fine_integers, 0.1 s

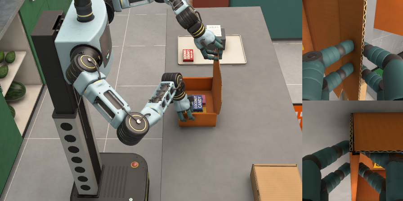R 454 -121 918, 31 0 -95, -1 100 0, 3, tips 19 -8 129, 19 11 130, -19 11 130, -19 -8 130. L 572 20 1148, 58 0 -81, 81 0 58, 0, tips 18 8 131, 19 -5 130, -19 -5 130, -19 8 130. Base. Camera 420 -1233 2070, -8 72 -68, 100 6 -5
45377,-12058,91795,-74,28286,35,274,1886,-755,12938,1857,1138,12992,-1857,1120,13015,-1857,-773,13027,57190,2001,114758,18688,18693,6019,0,1848,764,13113,1857,-508,12975,-1857,-502,12957,-1857,810,13038,0,0,0

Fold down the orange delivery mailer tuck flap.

45348,-12073,91780,-86,28314,23,0,1881,1525,11551,1857,-2492,10458,-1857,-2601,10359,-1857,2911,10186,57044,1987,113664,16944,17025,8086,0,1852,-2031,11311,1857,2880,10386,-1857,2888,10364,-1857,-2646,10388,2,7,0
